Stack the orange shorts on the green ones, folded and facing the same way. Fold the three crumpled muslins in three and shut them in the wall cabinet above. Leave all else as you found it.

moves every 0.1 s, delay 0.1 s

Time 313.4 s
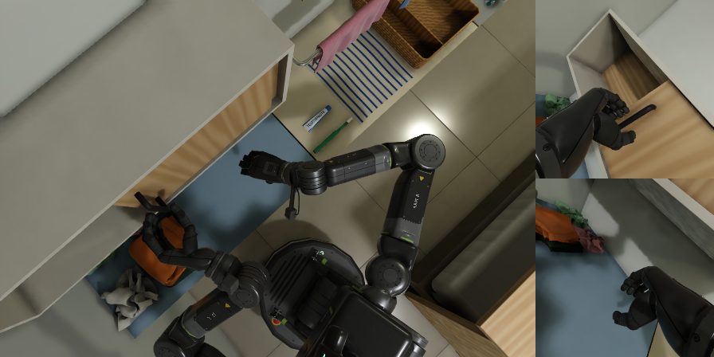C583 R495755288475597508408474529043t515518625i521575626m504576626r487577622l472579609e605724296 L452673255462500592592501538035t515478625i521428625m504428625r488427621l473425609e450721178

L500505479492505506500r500501500e485503479
L497511478490507508500e483509474
L495517477489507509500i500501500m500501500l500501500e482513469
L492523478489507509500e482515465
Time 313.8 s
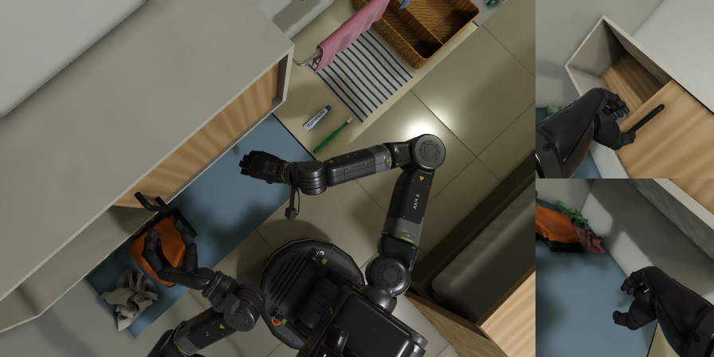C583 R494755288475597508408474529043t515518625i521575626m504576626r487577622l472579609e605724296 L452677247469508595595513530035t515478625i521428625m504428625r488428621l473425609e444722170

L491524480489507508500e484516464
L494516487e491511477
L499505494498501502500
hold
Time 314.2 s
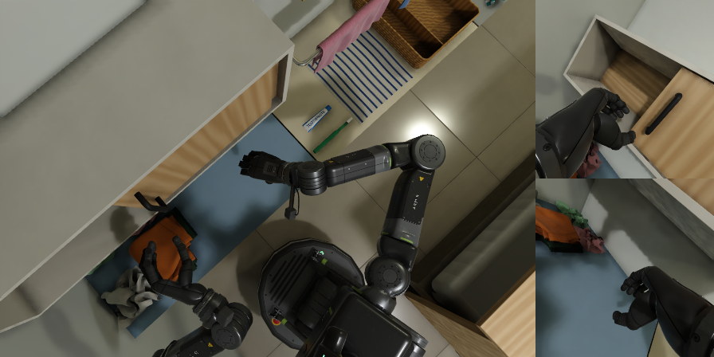C583 R494754288475597508408474529043t515518625i521575626m504576626r487577622l472579609e605724296 L449685240475517595595525521034t515478625i521429625m504429625r488428621l473426609e437728157

hold
hold
hold
L499498497
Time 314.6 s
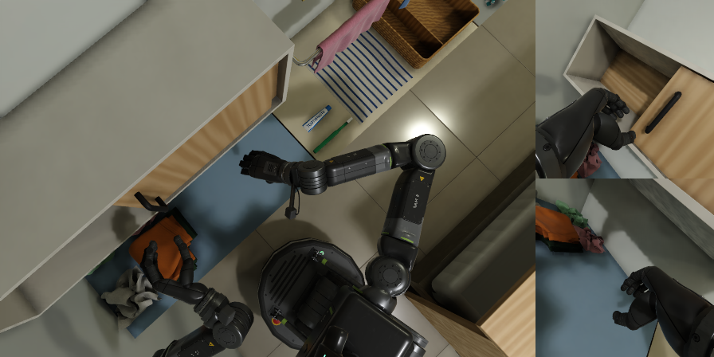C583 R495755288475597508408474529043t515518625i521575626m504576626r487577622l472579609e605724296 L449686241474517595594525521034t515478625i521429625m504429625r488428621l473426609e437728156

L499498498
L499498498
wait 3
L500499498
L498499497 B499499499
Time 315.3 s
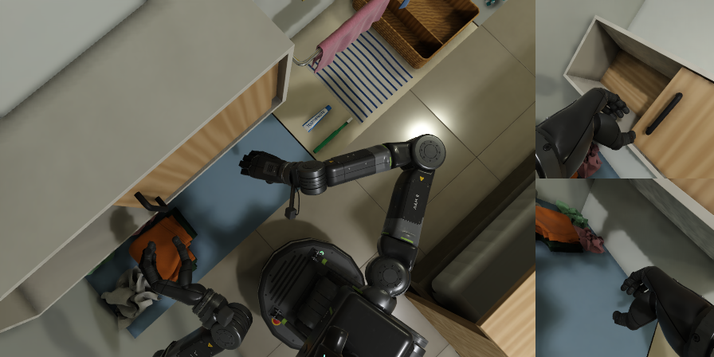C583 R494755288475597508408474529043t515518625i521575626m504576626r487577622l472579609e605724296 L448685240474517595594525521034t515478625i521429625m504429625r488428621l473426609e437728156

L495499496 B498498497
L494499495500499500500 B496497495
L492498493 B495496494
L489498491500498500500 B494494493
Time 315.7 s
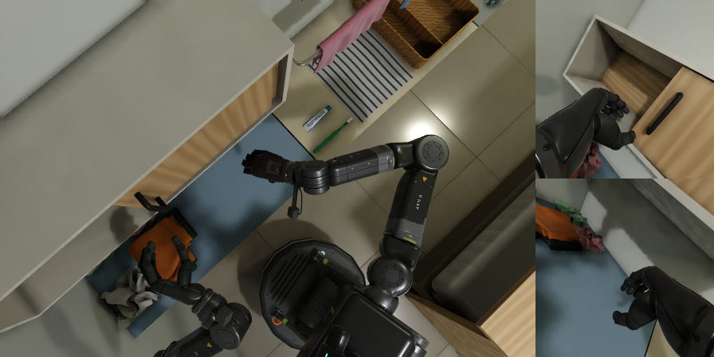C583 R497755289475597508408474530043t515518625i521575626m504576626r487577622l472579609e607724295 L448686241475517595595525521034t515478625i521429625m504429625r488428621l473426609e438729156

L486499490 B493493492
L485500491500498500500 B492493490
L483499489500498500500e496502485 B491493489
L481499487501497500500e495501483 B490492488
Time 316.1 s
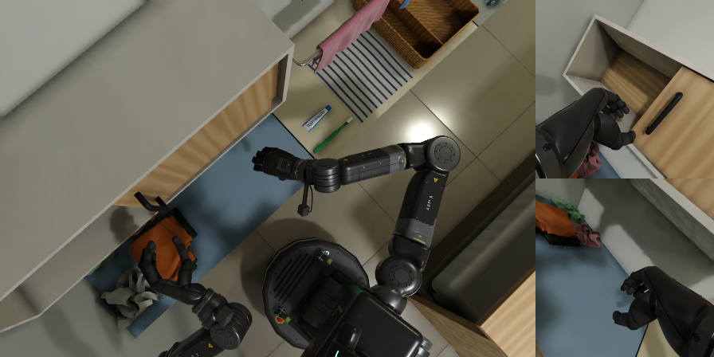C583 R505755291476597509409474533043t515518625i521575626m504576626r487577622l472579609e614724295 L448685241475517595595525520034t515478625i521429625m504429625r488428621l473426609e440730155

L480499486501497500500 B489491488
L480499487500498500500 B489490487
L478498487500497500500 B488489486
L477499486500497500500 B488489485
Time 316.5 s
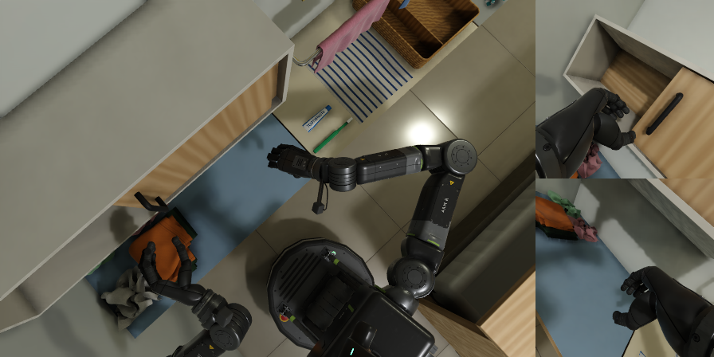C583 R516755293476597510410474536043t515518625i521575626m504576626r487577622l472579609e625724293 L448685240475517595595525520034t515478625i521429625m504429625r488428621l473426609e443731152

L477499485500497500500e496502480 B488489485
L476499484500497500500e496501479 B487489485
L476499485500497500500e497501480 B487489485
L477499485500497500500e498502483 B488490485
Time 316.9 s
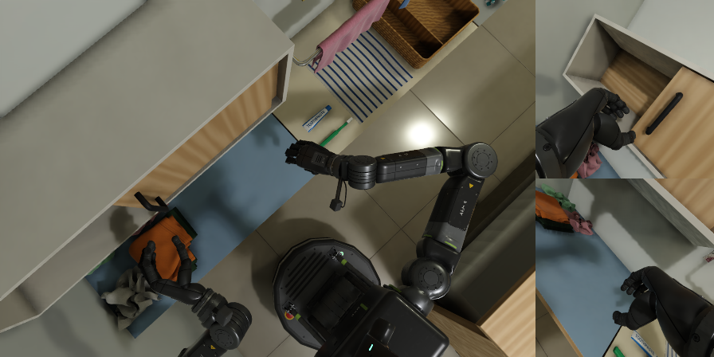C583 R529755295476597511412474540043t515518625i521575626m504576626r487577622l472579609e638724290 L448685241475517595595525520034t515478625i521429625m504429625r488428621l473426609e448732150

L476499486500497500500e497502482 B488490485
L477500486500497500500e498502483 B488490486
L479498486501497500500e498502484 B488490487
L481498487501497500500e498501484 B489490487
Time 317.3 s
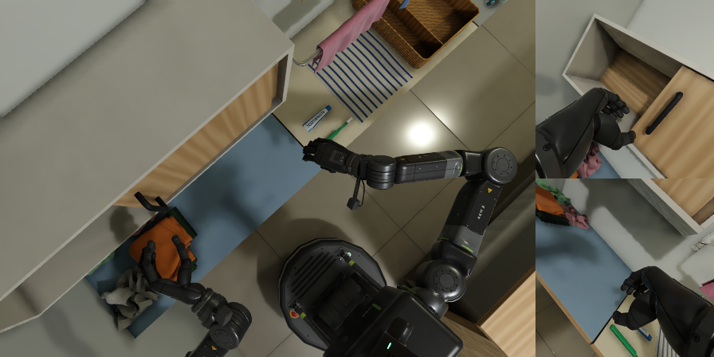C583 R541754297477597512414474544043t515518625i521575626m504576626r487577622l472579609e650724287 L448685241475517595595525520034t515478625i521429625m504429625r488428621l473426609e453733147

L481500488500497500500 B490491488
L482499489 B491492489
L483500490500498500500 B492493490
L486499490 B493493491
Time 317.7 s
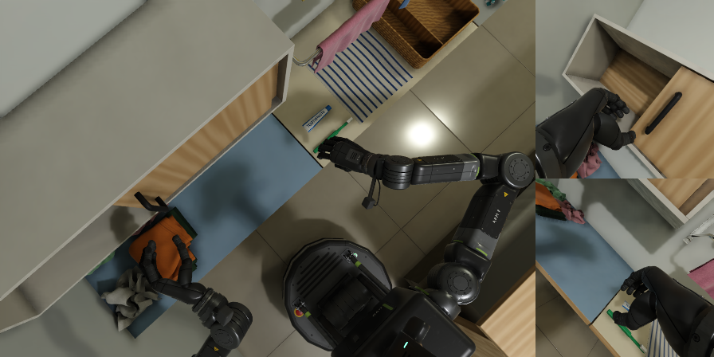C583 R551755298477597513415474547043t515518625i521575626m504576626r487577622l472579609e660724284 L448685241475517595595525520034t515478625i521429625m504429625r488428621l473426609e457734145

L488498492500498500500 B493494492
L491499493 B494495494
L493499494 B496497495
L494499496 B498498497
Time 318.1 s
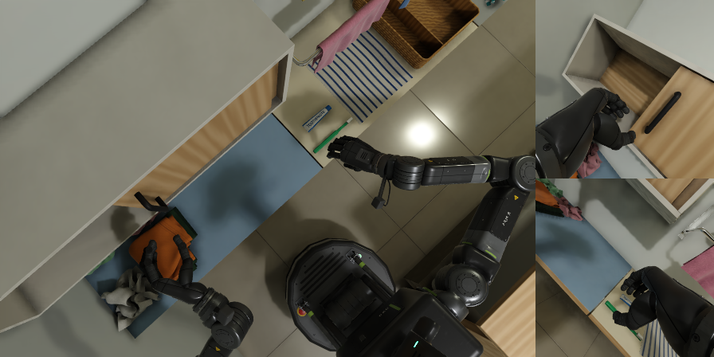C583 R558755298478597513417474549043t515518625i521575626m504576626r487577622l472579609e667724282 L449685241475517595595525520034t515478625i521429625m504429625r488428621l473426609e461734145

L497500498 B499499498
L499500498
hold
hold
hold
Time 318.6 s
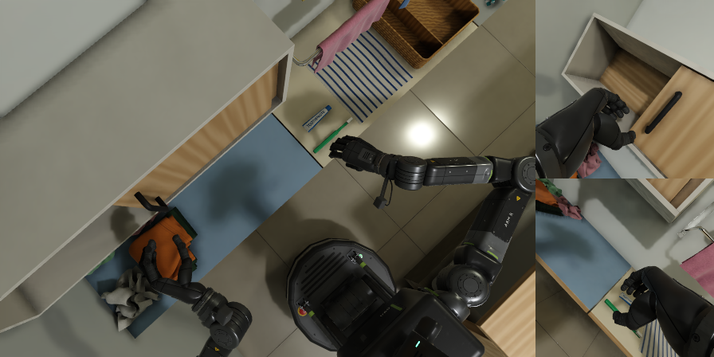C583 R559755299478597513417474549043t515518625i521575626m504576626r487577622l472579609e669724282 L449686241476517595595525520034t515478625i521429625m504429625r488428621l473426609e461734144

hold
hold
Le503511509
Le507524520
Le511530527
